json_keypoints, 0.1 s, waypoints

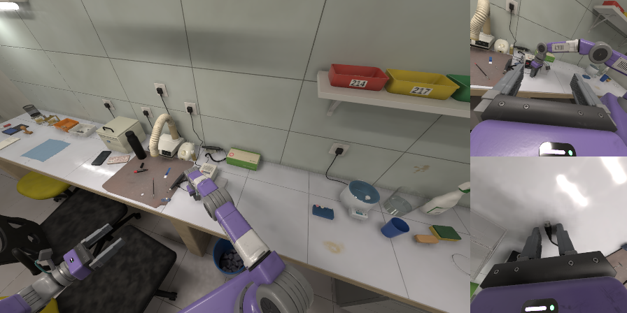R 634 -84 13, 4 0 -100, -5 100 0, 32. L 430 247 297, 47 -88 -7, -86 -47 20, 94. Camera 43 -37 906, 63 -32 -71, -45 -89 0
{"right": {"points": [629.3, -84.7, 132.5, 634.9, -110.2, 12.5, 632.4, -58.3, 12.6]}, "left": {"points": [373.8, 352.5, 305.6, 381.1, 219.9, 308.7, 478.9, 273.7, 285.7]}}

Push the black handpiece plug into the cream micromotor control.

{"right": {"points": [629.2, -85.3, 132.5, 634.2, -94.8, 12.6, 633.3, -74.8, 12.6]}, "left": {"points": [373.6, 352.5, 305.7, 381.0, 219.9, 308.8, 478.8, 273.8, 285.8]}}
